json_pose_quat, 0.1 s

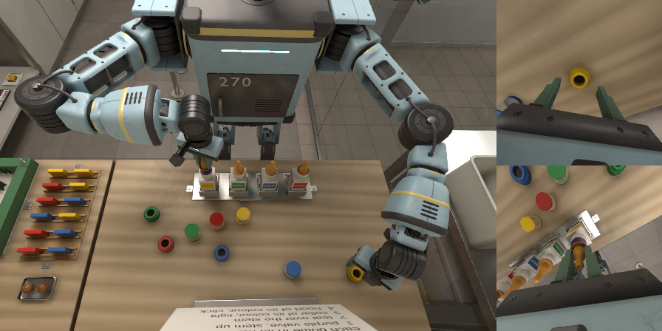R 299 -141 190, 1 0 -100, -35 -94 0, 22. L 589 315 62, 0 0 -100, 65 76 1, 68. Base. Camera 678 -50 863, -48 5 -88, 2 100 4
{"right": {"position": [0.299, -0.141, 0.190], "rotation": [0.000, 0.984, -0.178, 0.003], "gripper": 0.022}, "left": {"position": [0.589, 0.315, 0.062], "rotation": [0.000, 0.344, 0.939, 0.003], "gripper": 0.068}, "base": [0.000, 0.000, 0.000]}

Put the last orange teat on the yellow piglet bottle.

{"right": {"position": [0.300, -0.141, 0.185], "gripper": 0.017}}
